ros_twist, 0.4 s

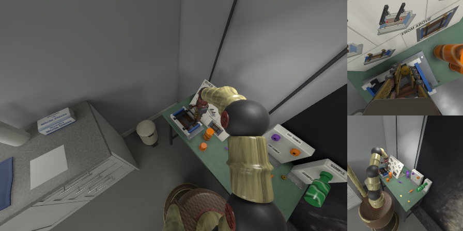R 528 434 87, 0 0 -100, -59 -80 0, 25. Base. Camera 31 245 877, 41 37 -84, 67 -74 0

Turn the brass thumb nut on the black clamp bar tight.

twist: {linear: {x: -0.001, y: 0.001, z: 0.000}, angular: {x: 0.00, y: 0.00, z: -2.24}}
gripper: {position: 0.000}
cmd_vel: {linear: {x: 0.000, y: 0.000}, angular: {z: 0.000}}
